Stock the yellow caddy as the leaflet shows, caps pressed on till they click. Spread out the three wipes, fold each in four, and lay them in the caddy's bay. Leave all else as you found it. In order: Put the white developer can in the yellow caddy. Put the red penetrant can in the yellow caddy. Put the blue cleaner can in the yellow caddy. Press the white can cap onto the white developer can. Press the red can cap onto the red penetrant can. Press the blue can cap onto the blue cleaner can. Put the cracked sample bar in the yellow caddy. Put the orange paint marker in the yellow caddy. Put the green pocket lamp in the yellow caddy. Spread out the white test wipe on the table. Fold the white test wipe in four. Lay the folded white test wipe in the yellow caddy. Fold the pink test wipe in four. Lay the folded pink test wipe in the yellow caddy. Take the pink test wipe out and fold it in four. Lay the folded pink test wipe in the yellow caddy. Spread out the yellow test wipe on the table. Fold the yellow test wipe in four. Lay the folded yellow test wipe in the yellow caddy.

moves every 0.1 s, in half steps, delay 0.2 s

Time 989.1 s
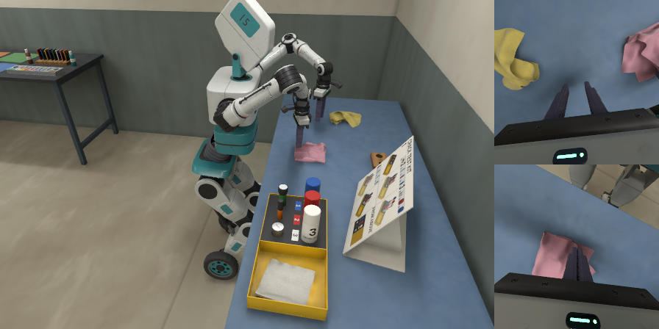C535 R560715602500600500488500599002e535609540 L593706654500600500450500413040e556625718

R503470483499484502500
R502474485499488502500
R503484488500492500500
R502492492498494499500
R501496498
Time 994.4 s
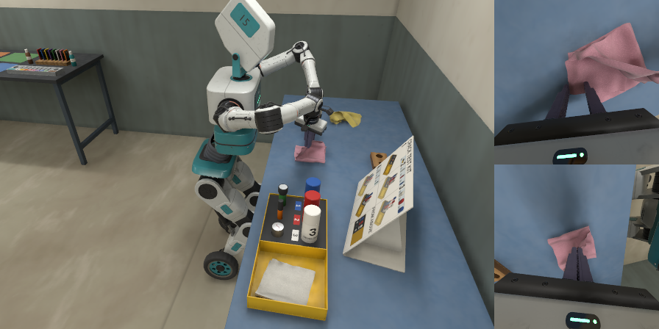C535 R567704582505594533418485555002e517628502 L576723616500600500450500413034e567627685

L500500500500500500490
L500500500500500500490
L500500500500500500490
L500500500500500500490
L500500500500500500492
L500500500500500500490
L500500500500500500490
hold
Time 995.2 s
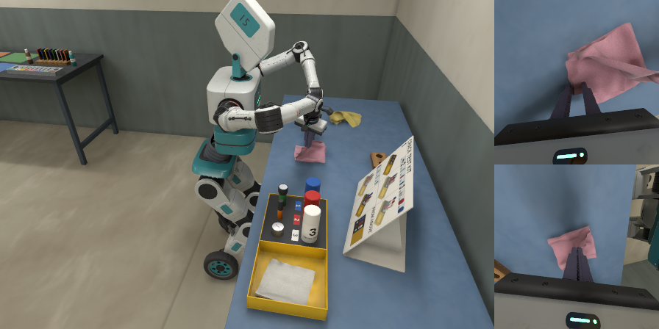C535 R567704582505594533418485555002e517628502 L576723616500600500450500413025e567627685

L500500500500500500503
hold
L500500500500500500491
L500502500500500500491
L500502500500500500491
hold
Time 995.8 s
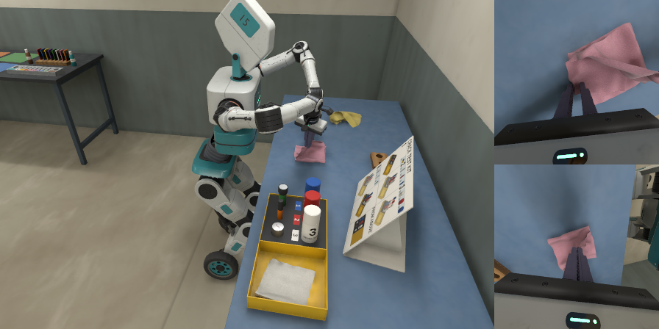C535 R567704582505594533418485555002e517628502 L576723616500600500450500413018e567627685

hold
L500500500500500500495
hold
hold
hold
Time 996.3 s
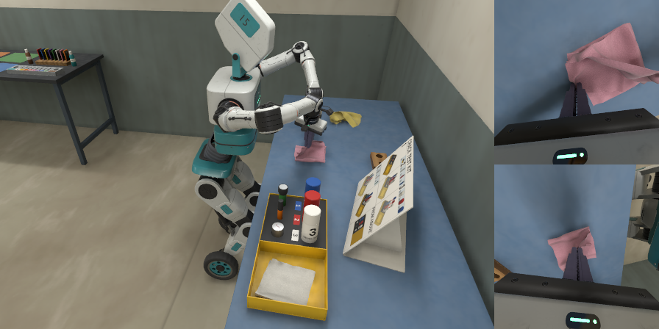C535 R567704582505594533418485555002e517628502 L576723616500600500450500413003e567627685

hold
L500496500
L501492503500502500500
L501488503
L502484501500504500500
L502480501500506500500
R501498498498498499500 L502476501500508500500
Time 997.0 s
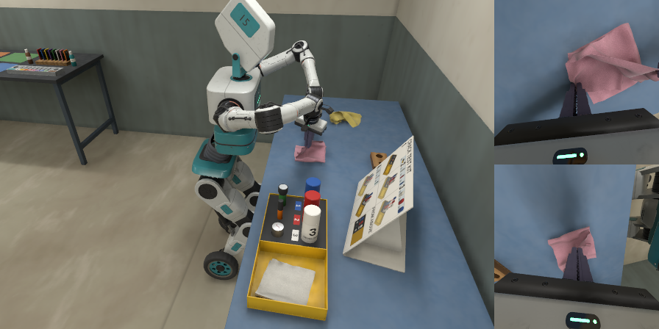C535 R567704582505594533418485555002e517629502 L576720616500600500448500414003e566626686

R502496497 L504472505500512500500
R503496495496496500500 L505470507500518500500
R503496495494494499500 L506468510500522500500
R505494496494494499500 L506466510500526500500e494488515
R506494494493494500500 L506466510502528501500e494488515
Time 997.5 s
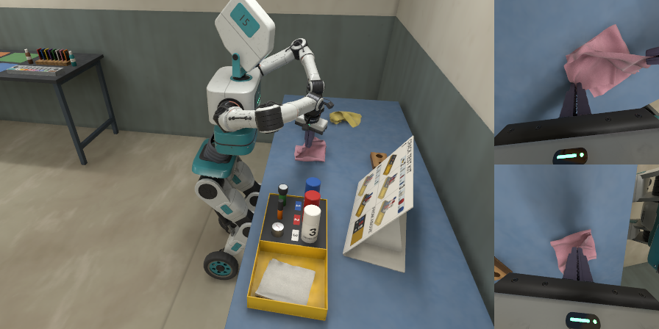C535 R568703582505595531416488553002e518628503 L577713618500600500437500422003e565624689

R505494491493494500500 L506466510502526501500e495492513
R504496493493496500500 L506470510500524500500e495494513
R503496495494496499500 L504474509500520500500
L503482506500514500500
R502498497498498499500 L502490504500508500500
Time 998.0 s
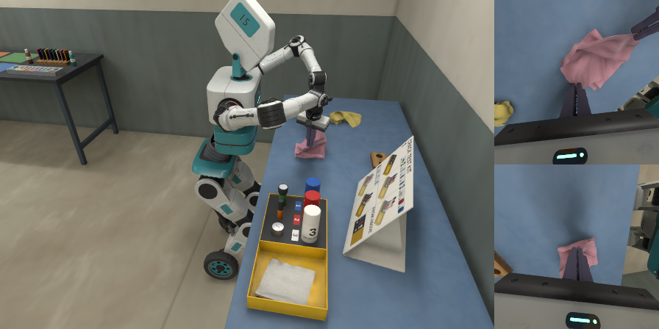C535 R569701580504597525413491549002e520625505 L579704621500600500421500439003e564622693

L502494501500504500500
hold
hold
hold
R499494502 L497494501500502500500
R497486501498498499500 L495486504499506502500
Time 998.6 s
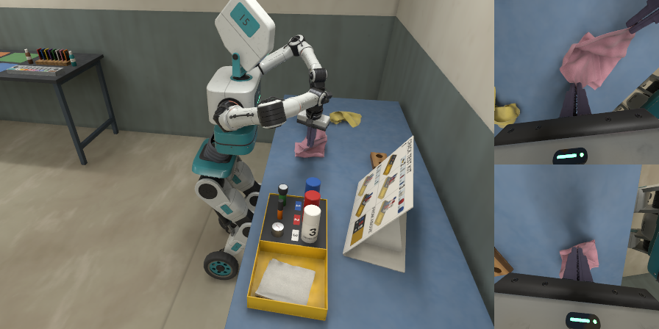C535 R569701579504597524413492549002e520625505 L579702621500600500418500442003e563621693

R496476500498496499500 L495474509497510501500
R493468500498494499500 L493466512496514500500
R491460499498494499500 L489460515496516500500
R491456499497494501500e490480506 L488454516495518501500
R491454499497492501500e489478507 L488452516495518501500
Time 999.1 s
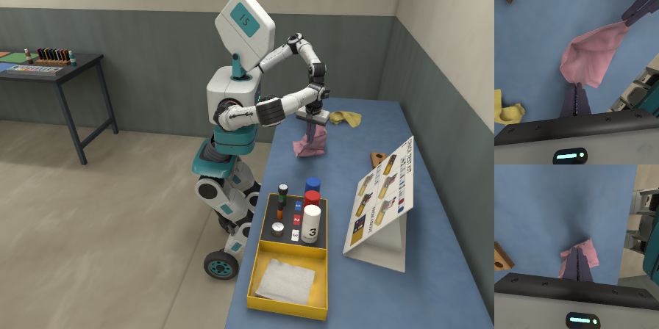C535 R568694579504597523411493545002e518623505 L577695624500600497413499451003e561620699

R491454499498492499500 L488452516495518501500
R491454499498492499500 L488452516496518500500
R491458499498494499500 L489456515496518500500
R493462500498494499500 L492462514497516501500
R493468500498494499500 L494466510497512501500e489490515
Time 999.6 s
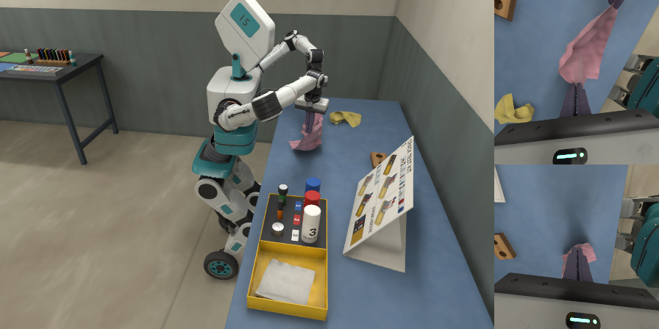C535 R565681579504598521408495539002e515618507 L574682628499600492406496467003e557618707

R496480500 L496476507497508501500e489490510
R497490498 L495488504499506502500
R500496500
R500498500
hold
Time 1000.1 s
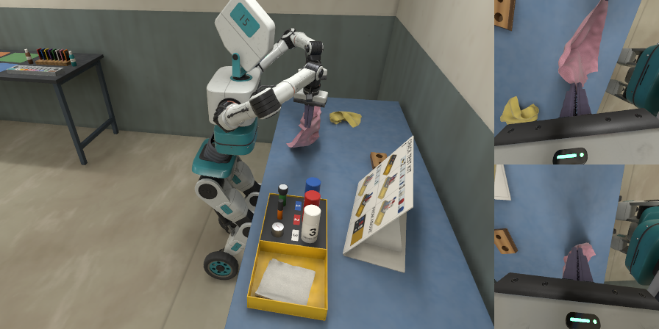C535 R564676579504598521407496537002e514617507 L573676630498599490403495474003e556617709

R500500500
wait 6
R503504499 L504504500
R505510496500498500500 L509512501
R508520493 L515522502
R511526493500496500500 L520530502
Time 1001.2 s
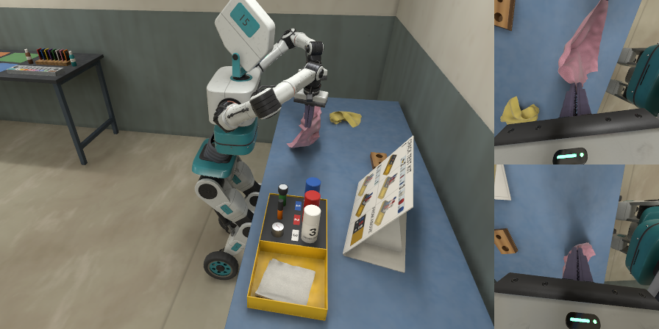C535 R565677579504598521407496536002e515617507 L574677630498599490403495474003e556617709

R514530492501496498500 L521534503
R515532490501496498500 L524536502
R515534490 L524538502
R515532490501496498500e505510496 L526536503499500497500
R515532490501496498500 L524536502
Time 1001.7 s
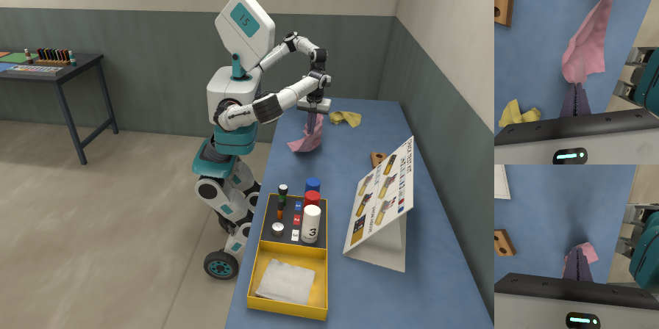C535 R568685577503598521406496534002e517621505 L580687630497599490403495474003e559622709

R513532489501496498500 L522538501
R513530489 L523538500500498500500
R512528491501498498500 L522538499
R510526492501496498500 L521536496503498499500
R508524493 L517536494503496499500
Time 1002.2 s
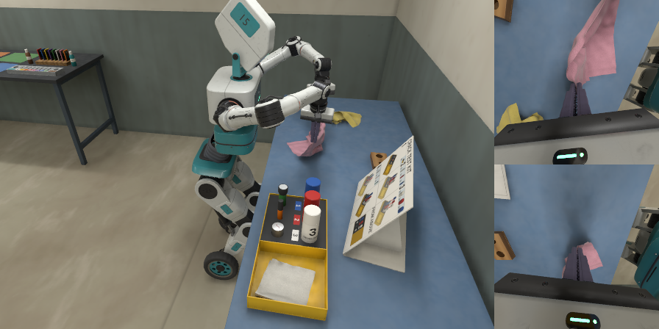C535 R572694574504597522405497531002e518625504 L586697631498599490404495474003e562627708

R508520493501498498500 L517536491501494498500
R506520494501496498500 L517536491500494500500
R506520494 L517536494502496501500
R506520494500498500500 L516536493503496499500e508508482
R506518494500498500500 L514530492501496498500
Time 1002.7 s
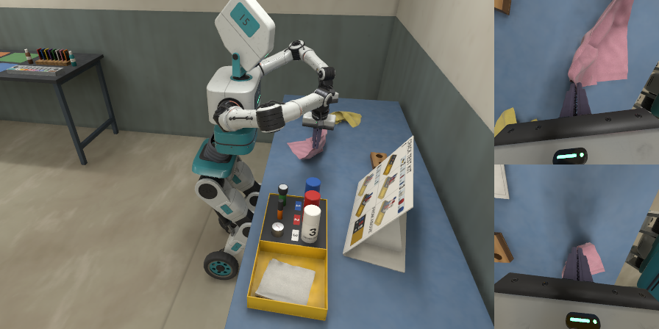C535 R574700572504597523404498527002e519628503 L591707629498600492405496469003e565632704

R506514494501496498500 L513524494501496498500
R505510496 L510518494
L506512497500498500500
R500502500
hold
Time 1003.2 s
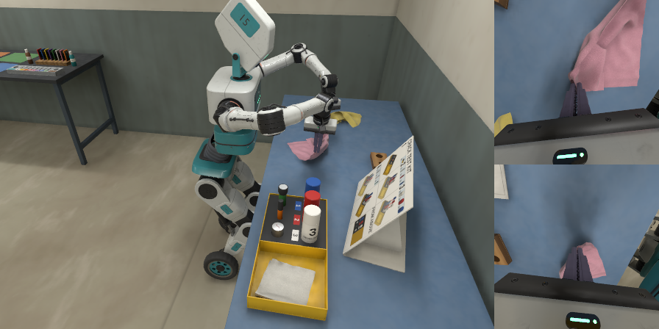C535 R575703571504597524403498525002e519631502 L594714627499600493406497466003e567634701

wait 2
L502500501502500501539
L502498501
L501498503
L503498502
R500500500 L503498502
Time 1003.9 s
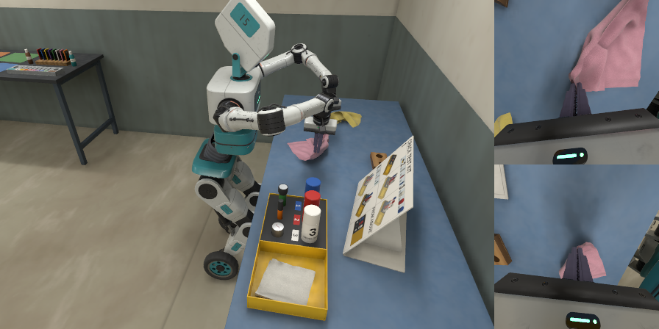C535 R575704571504597524403498525002e519631502 L594713627498600494406496466014e567634700

hold
L502500501
hold
hold
hold
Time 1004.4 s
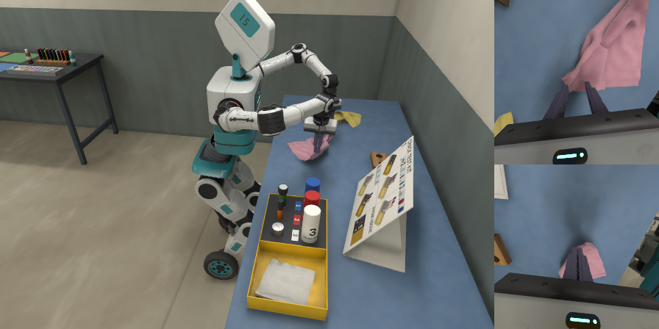C535 R575704571504597524403498525002e519631502 L595713628499600494406496466042e567634701

hold
L499494502
L498486503
L496476502
L495470504
